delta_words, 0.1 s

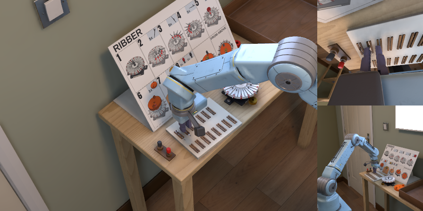R -15 1095 827, 0 100 0, 76 0 65, 12. Camera 1887, -6 77 64, 100 8 0

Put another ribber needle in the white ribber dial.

R left 1 away 1 close 12
